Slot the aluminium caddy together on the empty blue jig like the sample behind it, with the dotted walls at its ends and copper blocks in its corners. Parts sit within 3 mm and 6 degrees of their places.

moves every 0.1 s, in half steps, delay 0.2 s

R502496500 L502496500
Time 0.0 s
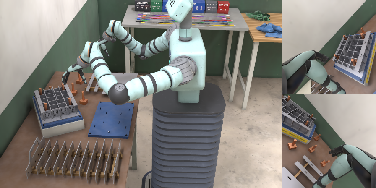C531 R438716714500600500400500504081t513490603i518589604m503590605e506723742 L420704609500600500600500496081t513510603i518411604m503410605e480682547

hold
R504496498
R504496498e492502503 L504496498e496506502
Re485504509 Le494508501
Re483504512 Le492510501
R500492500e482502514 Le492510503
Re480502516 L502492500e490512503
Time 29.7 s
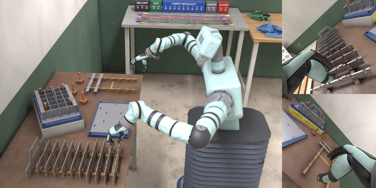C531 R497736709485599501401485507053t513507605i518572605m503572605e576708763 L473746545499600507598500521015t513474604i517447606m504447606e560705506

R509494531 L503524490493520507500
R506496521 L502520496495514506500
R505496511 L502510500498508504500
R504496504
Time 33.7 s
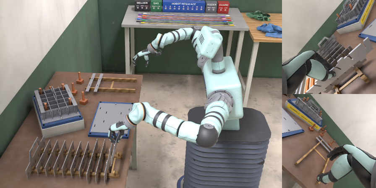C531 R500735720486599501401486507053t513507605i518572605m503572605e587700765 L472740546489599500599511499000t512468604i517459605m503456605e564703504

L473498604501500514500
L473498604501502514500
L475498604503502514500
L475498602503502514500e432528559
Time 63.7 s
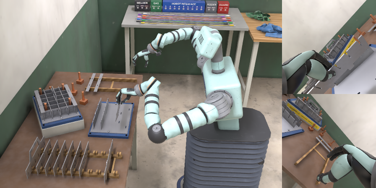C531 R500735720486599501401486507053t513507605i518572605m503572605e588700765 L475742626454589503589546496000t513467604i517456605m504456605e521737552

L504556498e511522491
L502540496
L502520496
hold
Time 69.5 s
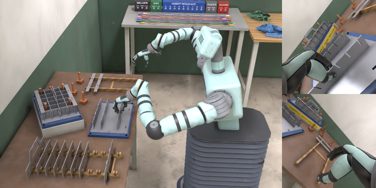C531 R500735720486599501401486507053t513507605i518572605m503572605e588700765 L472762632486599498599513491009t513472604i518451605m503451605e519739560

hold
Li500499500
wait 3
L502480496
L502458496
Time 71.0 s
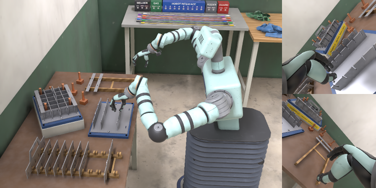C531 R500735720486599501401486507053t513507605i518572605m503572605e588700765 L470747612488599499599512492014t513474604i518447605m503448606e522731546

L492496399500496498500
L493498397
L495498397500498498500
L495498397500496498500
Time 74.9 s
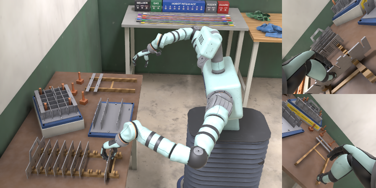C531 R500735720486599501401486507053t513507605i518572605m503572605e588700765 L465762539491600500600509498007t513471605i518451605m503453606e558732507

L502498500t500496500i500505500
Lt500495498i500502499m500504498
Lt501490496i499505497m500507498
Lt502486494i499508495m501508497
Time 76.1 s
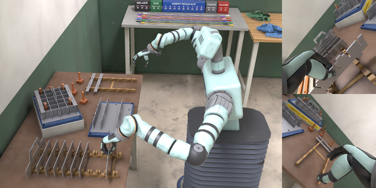C531 R500735720486599501401486507053t513507605i518572605m503572605e588700765 L465752540491600500600509498000t513466604i518456605m503456605e557728507

L519452566501500510500
L527482589501502512500
L530496600501502512500e474520517
L530498600501502514500e465526525
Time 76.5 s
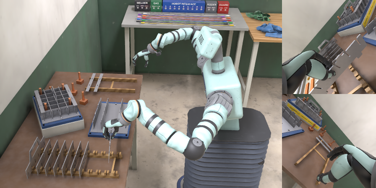C531 R500735720486599501401486507053t513507605i518572605m503572605e588700765 L468739551486599500599514498000t513466604i518456605m503456605e554722507

L528498601503502514500
L528500601503502512500
L528498599501502512500
L530498600501502512500
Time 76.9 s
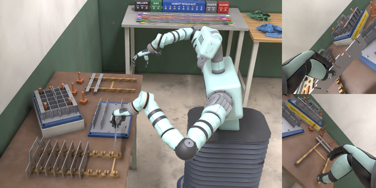C531 R500735720486599501401486507053t513507605i518572605m503572605e587700765 L473740573476597501597524497000t513466604i518456605m503456605e548726512

L530498600503502512500
L530500600503502512500
L530500600501502514500
L530498600501502514500
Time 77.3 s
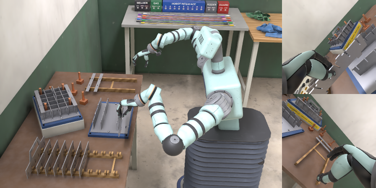C531 R500735720486599501401486507053t513507605i518572605m503572605e588700765 L479740595466594502594534497000t513466604i518456605m503456605e536730523

L530498600501502512500
L528502597501502512500
L527516589501502512500
L524534575503500510500
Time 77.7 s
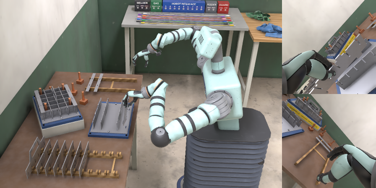C531 R500735720486599501401486507053t513507605i518572605m503572605e588700765 L484741617457590502590543496000t513466604i518456605m503456605e524734542

L516552544501500506500
L507560513
L504554498e509514487
L502540496e507506489
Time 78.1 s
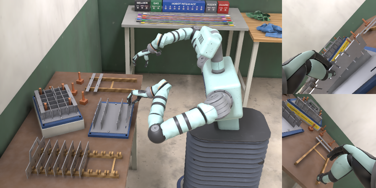C531 R500735721486599501401486507053t513507605i518572605m503572605e588700765 L487750631452587502587549496000t513466604i518456605m503456605e521742557

L502518498e503502492
L502504498
hold
hold
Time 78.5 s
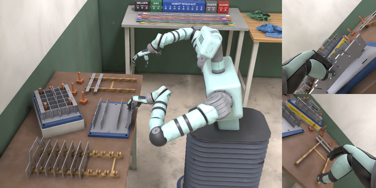C531 R500735720486599501401486507053t513507605i518572605m503572605e588700765 L488758631451587503587549495000t513466604i518455605m503456605e523745556

hold
hold
hold
L502496496
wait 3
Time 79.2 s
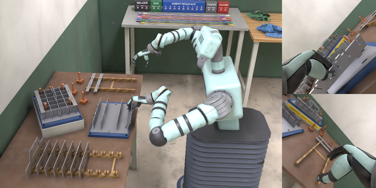C531 R500735720486599501401486507053t513507605i518572605m503572605e588700765 L487758631452587503587548495000t513466604i518455605m503456605e523745555

L502498498498502500500
L502498498496504500500
L500500498494504499500
L500500498494504501500
L500498498496506500500
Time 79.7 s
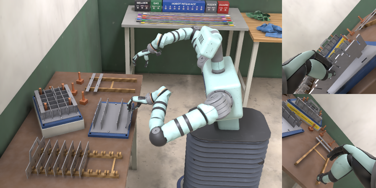C531 R500735720486599501401486507053t513507605i518572605m503572605e588700765 L487758631452588502587548493000t513466604i518455605m503456605e523744555

L502498498496506500500
hold
hold
hold
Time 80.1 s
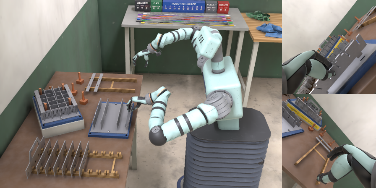C531 R500735720486599501401486507053t513507605i518572605m503572605e588700765 L487759631452588500587548488000t513466604i518455605m503456605e522743554

L502500498
L502504498500500498500
L504504498
L506500497
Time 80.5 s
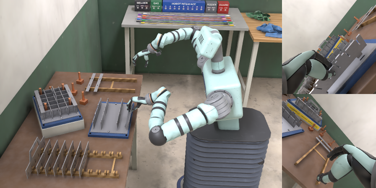C531 R500735720486599501401486507053t513507605i518572605m503572605e588700765 L487759631452588500587548488000t513466604i518455605m503456605e522743554

L508498497
L508498499
L508500499
L504500498498498498500
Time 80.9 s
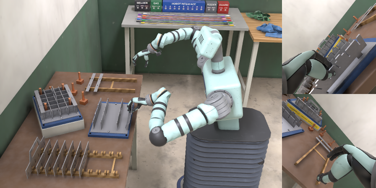C531 R500735720486599501401486507053t513507605i518572605m503572605e588700765 L488760630453588500587547488000t513466604i518455605m503456605e523744554

L496496498497498486500e494486503
L486492499499500472500
L480492500498500466500t500487494i499506497m500504498
L478494500498500464500
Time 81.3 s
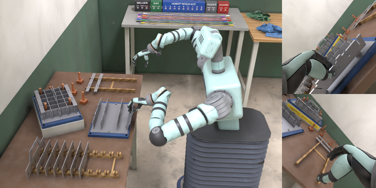C531 R500735720486599501401486507053t513507605i518572605m503572605e588700765 L488761631457590499590543488000t513466604i518456605m503456605e522743554

L478496500498500464500
L480496500500500466500
L488494499500500480500
hold
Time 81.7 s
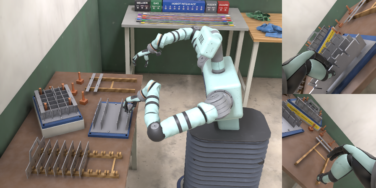C531 R500735720486599501401486507053t513507605i518572605m503572605e588700765 L484761631483599497598516487000t513466604i517455604m503456606e520738556

L502496498500500500500
hold
hold
L504500498500500502500
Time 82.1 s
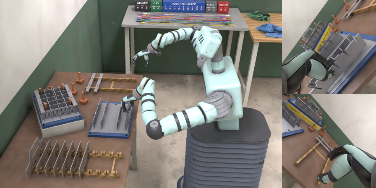C531 R500735720486599501401486507053t513507605i518572605m503572605e588700765 L482760631492600496599507487000t513466604i517455604m503455606e519736557

L504504498
L504506498500500504500
L504506498
L504502498498500502500
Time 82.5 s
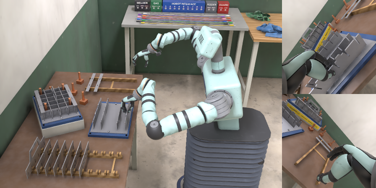C531 R500735720486599501401486507053t513507605i518572605m503572605e588700765 L483761631492600496599508487000t513466604i517455604m503455606e519737557

Lt500491497i500506498
L502496498t500497499i500502499m500501499
Lt500501500i500499500m500499500
Lt500501500
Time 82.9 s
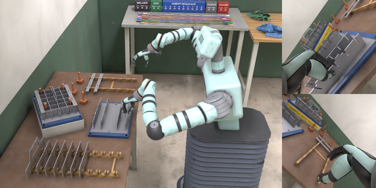C531 R500735720486599501401486507053t513507605i518572605m503572605e588700765 L483762631490599495599509487000t513466604i517455604m503455606e520737557

Lt500502500i500498500m500498500
Lt500502500i500497500m500497500
Lt500505500i500495500m500494500
Lm500494499
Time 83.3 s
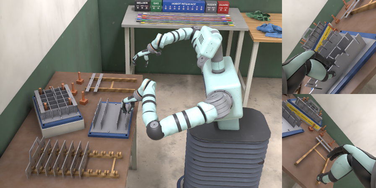C531 R500735720486599501401486507053t513507605i518572605m503572605e588700765 L483762631490599495599509487002t512468604i517453605m503454606e520737557

Li500497501m501496500
hold
Lt500501500
hold
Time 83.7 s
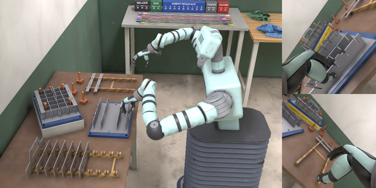C531 R500735720486599501401486507053t513507605i518572605m503572605e588700765 L483762631490599495599509487012t512473604i517448605m503448605e520737557

hold
L502478498t500501501
L502458496
L503436492
L504424480
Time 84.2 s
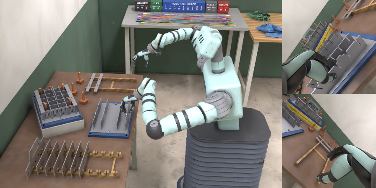C531 R500735720486599501401486507053t513507605i518572605m503572605e588700765 L483759631490599495599509487014t512474604i517448606m504447606e519736557

L506442446502496500500
L507472410502492498500
L507490392502492498500
L507496390502492500500
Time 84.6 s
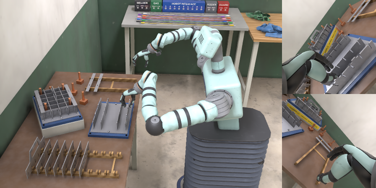C531 R500735721486599501401486507053t513507605i518572605m503572605e588700765 L483747623490599496599510489014t512474605i517448606m504447606e518728553

L509498392500490500500
L509498392500490498500e557502417
L509498392500490498500
L507500392500490500500
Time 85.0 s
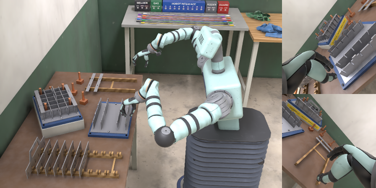C531 R500735720486599501401486507053t513507605i518572605m503572605e588700765 L485747600490599497599510495014t512474605i517448606m504447606e528726532

L507500392502490500500
L509498392502492500500
L509496392500492500500e584480442
L509498392500490498500e583474452
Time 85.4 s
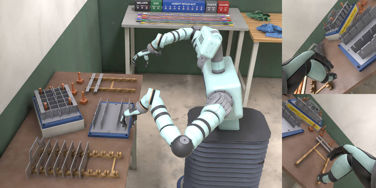C531 R500735720486599501401486507053t513507605i518572605m503572605e588700765 L486747576491600498600510502014t512474605i517448606m504447606e544725515

L509500394502490498500e587462459
L509498394502490500500e588450467
Re496502500 L509496392500490500500e579454476
Re496504500 L509498394500492500500e566484485
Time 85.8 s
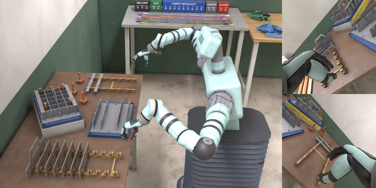C531 R500735720486599501401486507053t513507605i518572605m503572605e588700765 L488747553491600499599509509014t512474605i517448606m504447606e564718503

L508500400500492500500e550524487
L508498406500490500500e539544490
L509506429
L509514457498496498500
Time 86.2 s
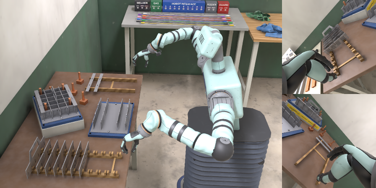C531 R500735720486599501401486507053t513507605i518572605m503572605e588700765 L489746531491600499598509515014t512474605i517448606m504447606e580715499

L504508482
L502502496500498500500
hold
hold
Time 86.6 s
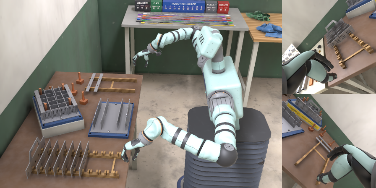C531 R500735720486599501401486507053t513507605i518572605m503572605e587700765 L490749522492600499598509517014t512474605i517448606m504447606e584721498

hold
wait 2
L504498502
hold
L502496502
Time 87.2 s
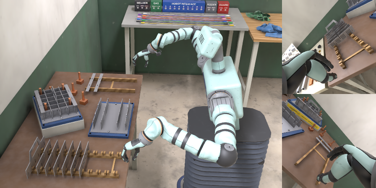C531 R500735720486599501401486507053t513507605i518572605m503572605e587700765 L490749522491600499598509518014t512474605i517448606m504447606e584721498

hold
hold
B501498502
B505491508
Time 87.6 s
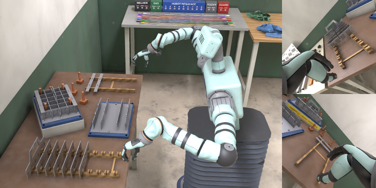C531 R500735720486599501401486507053t513507605i518572605m503572605e587700765 L490749523491600499598509518014t512474605i517448606m504447606e584721498

B510482515
L499496508 B515472523
B520463531
B525456537
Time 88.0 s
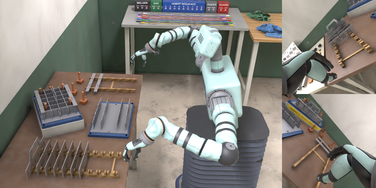C531 R495735721486599501401486504053t513507605i518572605m503572605e582700768 L491749523491600499597509521014t512474605i517448606m504447606e585721501

B528451541
B531447545
B532444548
B532443548
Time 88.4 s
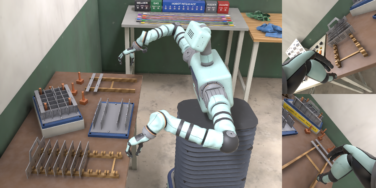C531 R474735727486599499401486492053t513507605i518572605m503572605e558700783 L494749531492600498594509532014t512474605i517448606m504447606e590721518

B532444547
B531447545
B527452541
B524458535
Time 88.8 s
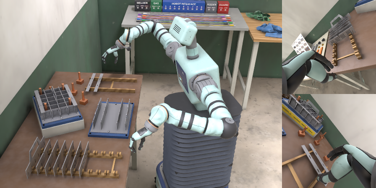C531 R449735731486599497403486478053t513507605i518572605m503572605e524700798 L497748539492600497588509546014t512474605i517448606m504447606e594721540

B520465529
B515474522
B509483515
hold
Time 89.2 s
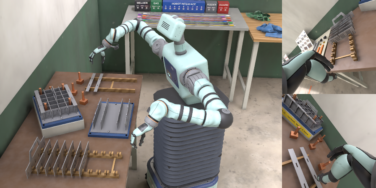C531 R430736731487599495406486468053t513507605i518572605m503572605e496700805 L498749545493600496583509555014t512474605i517448606m504447606e594721557

hold
hold
hold
hold
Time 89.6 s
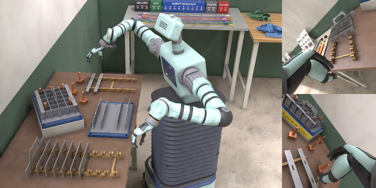C531 R428735730487599495407486467053t513507605i518572605m503572605e490699807 L499749546492600496582509556014t512474605i517448606m504447606e595722561

hold
hold
hold
hold
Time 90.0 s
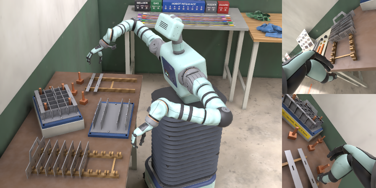C531 R427735730487599495407486467053t513507605i518572605m503572605e490700807 L498749546493600496582509556014t512474605i517448606m504447606e594721561

hold
R496498481500494500500
R488498459500488498500
R479498433502482498500
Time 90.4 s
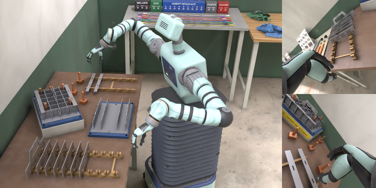C531 R428735730487599495407486466053t513507605i518572605m503572605e490700807 L498749546492600496582509556014t512474605i517448606m504447606e594721561

R473496413504476498500
R474498401504472496500
R474498397502470496500
R476500399502466498500
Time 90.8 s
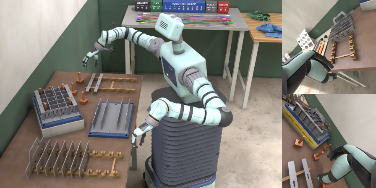C531 R422735713490599496413489452053t513507605i518572605m503572605e475711797 L498749546493600496582509556014t512474605i517448606m504447606e594721561

R480506405502464498500
R487512414502466496500
R492516425502466496500
R496520437502464498500
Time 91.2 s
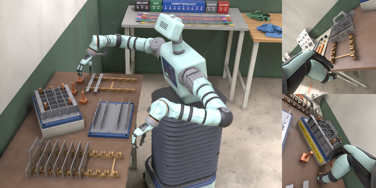C531 R417737691495600497428494431053t513507605i518572605m503572605e461718777 L498749546492600496582509556014t512474605i517448606m504447606e594721561

R499526448502464498500
R502534458502466496500
R501542468502472496500
R496542483500482498500
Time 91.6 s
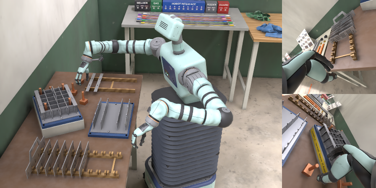C531 R417743677499600499449498414053t513507605i518572605m503572605e456723763 L498749546492600496582509556014t512474605i517448606m504447606e595721561

R490536499
R494520503500500502500
R500504504
hold
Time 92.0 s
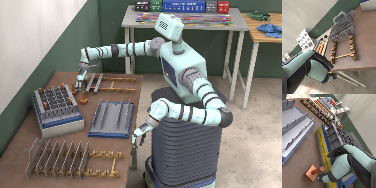C531 R415752674501600500459500409053t513507605i518572605m503572605e456728758 L498749546492600496582509556014t512474605i517448606m504447606e595721561

hold
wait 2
R500498504
hold
hold
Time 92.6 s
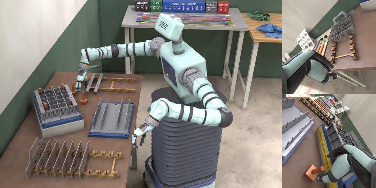C531 R415752674500600500459500409053t513507605i518572605m503572605e456729758 L498749546492600496582509556014t512474605i517448606m504447606e595721561

hold
R502512504
R501530506
R502548504
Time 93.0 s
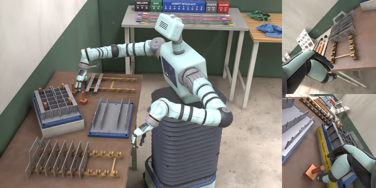C531 R415752674500600500459500409053t513507605i518572605m503572605e456729758 L498749546492600496582509556014t512474605i517448606m504447606e595721561

R502560504
R502560502
R502554502
R502542502
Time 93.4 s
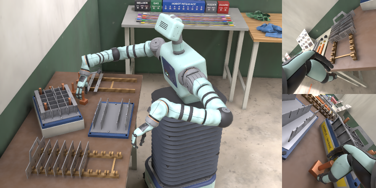C531 R415764675500600500459500409053t513507605i518572605m503572605e458735759 L498749546492600496582509556014t512474605i517448606m504447606e595721561

R502528502
R502512502
hold
hold
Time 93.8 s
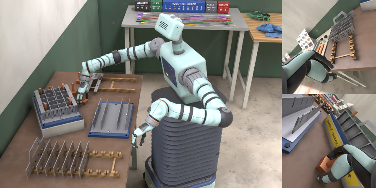C531 R415773675500600500459500409053t513507605i518572605m503572605e459740759 L498749546492600496582509556014t512474605i517448606m504447606e595721561

Rt500505500i500495500m500495500
hold
Ri500495500m500495500
Rt500504500i500495500m500495500
Rt500504500i500495500m500495500
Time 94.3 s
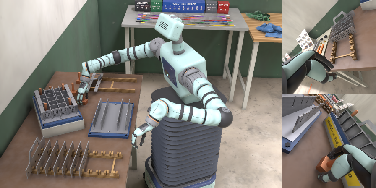C531 R415773675500600500459500409045t513511605i518568605m503568605e459740759 L498749546492600496582509556014t512474605i517448606m504447606e595721561

Rt500504500i500495500m500495500
Rt500504500i500495500m500495500
Rt500500499i500499500m500499500
Rt500507499i500496499m500498499
Rt501515497i500491498m500496498
